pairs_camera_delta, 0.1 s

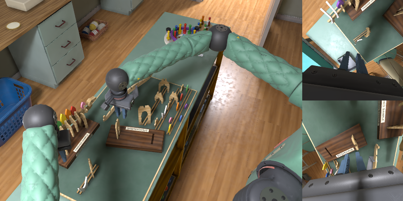R -128 61 1171, 0 67 74, -93 -27 24, 20. L -306 195 898, 0 68 73, 97 -19 17, 20. Camera 1069, 0 -68 -73

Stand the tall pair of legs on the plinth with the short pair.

R: position x=+17 y=-8 z=+7 rotation rx=+0.0 ry=+6.8 rz=+7.3 | L: position x=+0 y=+0 z=+0
